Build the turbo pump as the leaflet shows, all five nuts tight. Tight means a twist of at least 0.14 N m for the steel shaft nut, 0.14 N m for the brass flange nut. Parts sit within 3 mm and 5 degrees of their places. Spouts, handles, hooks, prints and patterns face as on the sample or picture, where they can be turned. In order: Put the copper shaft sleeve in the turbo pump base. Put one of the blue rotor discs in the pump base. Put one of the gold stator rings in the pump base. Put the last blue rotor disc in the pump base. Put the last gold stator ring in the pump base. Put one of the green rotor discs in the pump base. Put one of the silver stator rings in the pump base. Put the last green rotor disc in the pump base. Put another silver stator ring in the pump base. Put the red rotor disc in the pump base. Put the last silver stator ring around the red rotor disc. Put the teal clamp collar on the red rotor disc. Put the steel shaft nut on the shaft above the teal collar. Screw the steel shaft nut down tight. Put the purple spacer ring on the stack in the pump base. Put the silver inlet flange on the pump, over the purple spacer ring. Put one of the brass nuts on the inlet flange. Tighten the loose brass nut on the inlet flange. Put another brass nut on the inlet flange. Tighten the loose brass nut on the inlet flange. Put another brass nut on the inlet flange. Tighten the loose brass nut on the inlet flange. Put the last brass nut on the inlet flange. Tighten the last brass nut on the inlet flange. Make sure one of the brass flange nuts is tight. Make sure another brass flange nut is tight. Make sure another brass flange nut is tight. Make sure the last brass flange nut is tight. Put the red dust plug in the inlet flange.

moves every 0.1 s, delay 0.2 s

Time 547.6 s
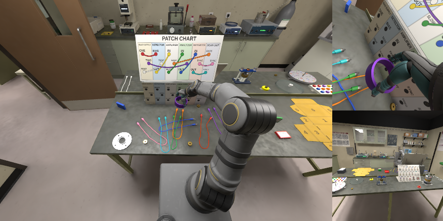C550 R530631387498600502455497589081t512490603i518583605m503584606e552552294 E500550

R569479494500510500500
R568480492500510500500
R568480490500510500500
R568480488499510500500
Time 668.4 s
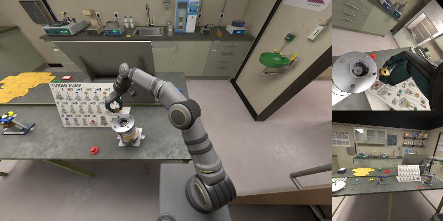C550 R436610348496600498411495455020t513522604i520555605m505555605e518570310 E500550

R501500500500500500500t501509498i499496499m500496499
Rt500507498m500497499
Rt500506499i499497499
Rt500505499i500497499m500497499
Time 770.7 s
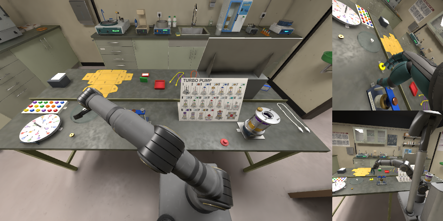C550 R418612346497600504445495583040t513513605i520566605m505565605e503561278 E500550

B497549500
R502499501 B497545500
B498540500
B498536500
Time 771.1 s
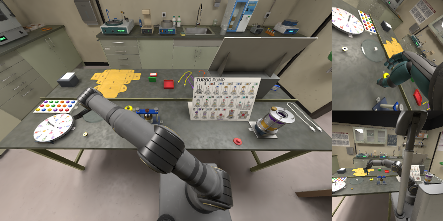C550 R418612346497600504445495583040t513513605i520566605m505565605e502561278 E500550

B498531500
B498526500
B499520500
B499515500
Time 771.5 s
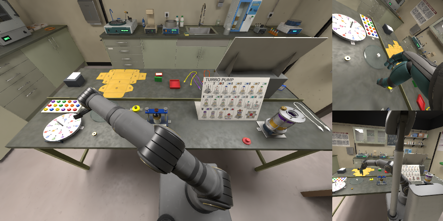C550 R418612346497600504445495583040t513513605i520566605m505565605e502561278 E500550

B499510500
hold
B500503500
B500506500
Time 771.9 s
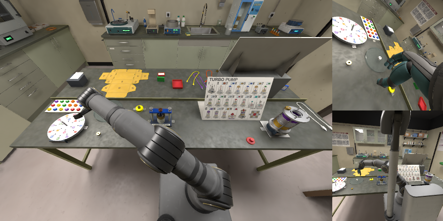C550 R418612346497600504445495583040t513513605i520566605m505565605e501561278 E500550

B500511500
B499516500
B498521500
B498527500
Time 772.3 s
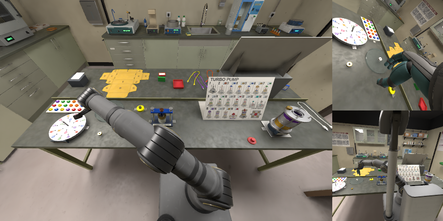C550 R418612346497600504445495583040t513513605i520566605m505565605e500561278 E500550

B498532501
B498536501
B497541500
B497545500
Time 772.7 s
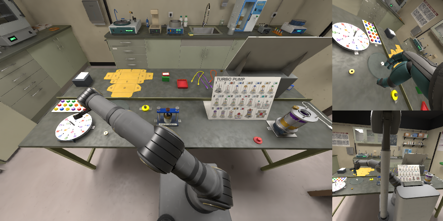C550 R418612346497600504445495583040t513513605i520566605m505565605e501561278 E500550

B497550500
B497554500
B497558500
B496561500
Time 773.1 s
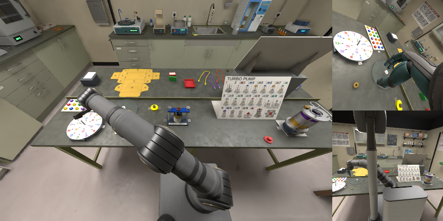C550 R418612346497600504445495583040t513513605i520566605m505565605e502562278 E500550

B496564500
B495567500
B495570500
B495573500
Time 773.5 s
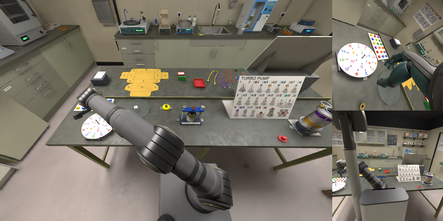C550 R418612346497600504445495583040t513513605i520566605m505565605e503561278 E500550

B496575500
B496577500
B495579500
B495580500
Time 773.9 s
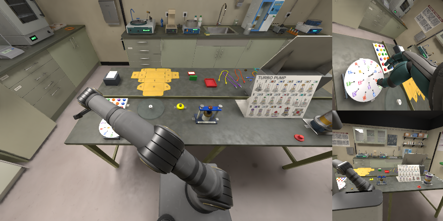C550 R418612346497600504445495583040t513513605i520566605m505565605e504561278 E500550

B495581500
B495581500
B494581500
B494581500
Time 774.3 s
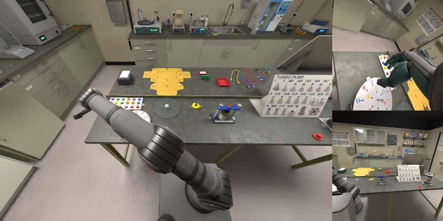C550 R418612346497600504445495583040t513513605i520566605m505565605e504561278 E500550

B495580500
B495580500
B495578500
B495577500
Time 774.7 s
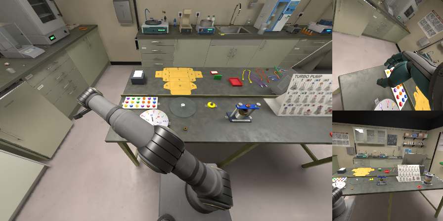C550 R418612346497600504445495583040t513513605i520566605m505565605e504561278 E500550

B495575501
B495573501
B496571500
B496568500
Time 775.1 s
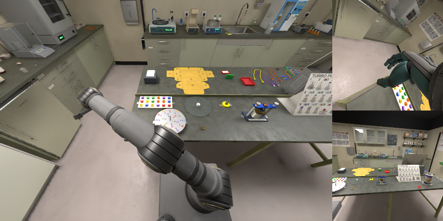C550 R418612346497600504445495583040t513513605i520566605m505565605e504561278 E500550

B496565500
B496561500
B496558500
B497554500
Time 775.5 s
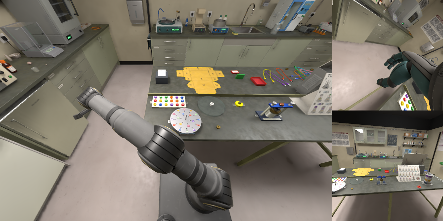C550 R418612346497600504445495583040t513513605i520566605m505565605e503561278 E500550

B497550500
B497546500
B497541500
B498537500
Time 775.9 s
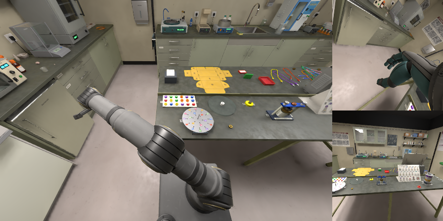C550 R418612346497600504445495583040t513513605i520566605m505565605e503561278 E500550

B498532500
B498527500
B498522500
B499517500
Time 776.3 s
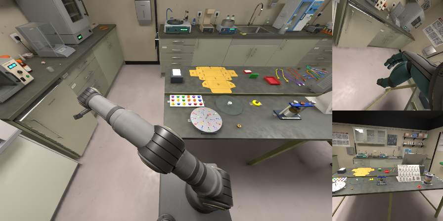C550 R418612346497600504445495583040t513513605i520566605m505565605e502561278 E500550

B500511500
B500506500
hold
hold
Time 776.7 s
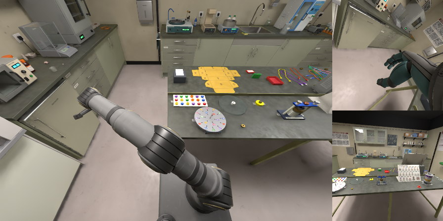C550 R418612346497600504445495583040t513513605i520566605m505565605e501561278 E500550

hold
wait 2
B500503497
B500508491
B500514483
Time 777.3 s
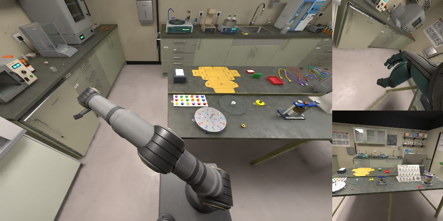C550 R418612346497600504445495583040t513513605i520566605m505565605e500561278 E500550

B500519475
B501525468
B501531461
B501536454
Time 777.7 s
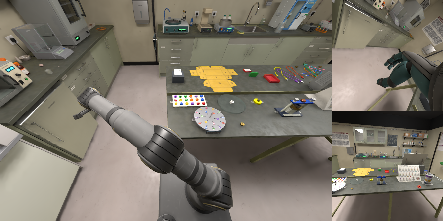C550 R418612346497600504445495583040t513513605i520566605m505565605e500561278 E500550

B501541448
B502546442
B503550437
B504554431
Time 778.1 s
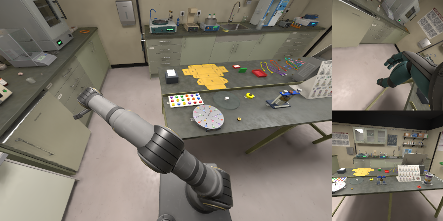C550 R418612346497600504445495583040t513513605i520566605m505565605e500561278 E500550

B504558426
B504561422
B504564419
B505566416
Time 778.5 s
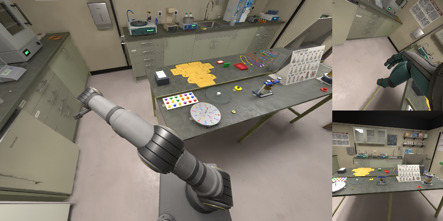C550 R418611346497600504445495583040t513513605i520566605m505565605e499562278 E500550

B505569413
B505570410
B505571409
B506572409
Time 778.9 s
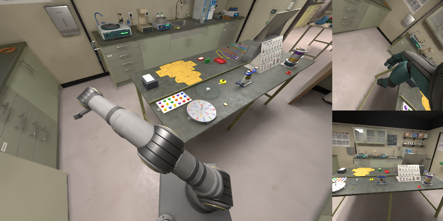C550 R418611346497600504445495583040t513513605i520566605m505565605e500561278 E500550

B506572409
B506572409
B505570410
B505569412
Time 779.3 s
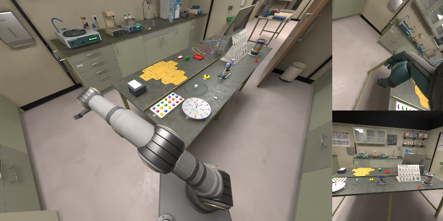C550 R418611346497600504445495583040t513513605i520566605m505565605e500561278 E500550

B505567414
B505565417
B504562420
B504559425
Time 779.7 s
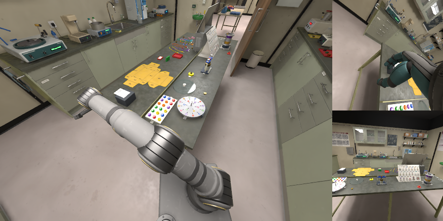C550 R418611346497600504445495583040t513513605i520566605m505565605e500561278 E500550

B503556429
B503552434
B502548439
B502543446
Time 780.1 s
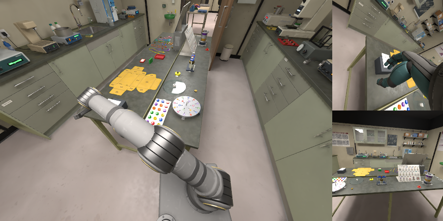C550 R418611346497600504445495583040t513513605i520566605m505565605e500561278 E500550

B502538452
B502532459
B501527465
B500522472
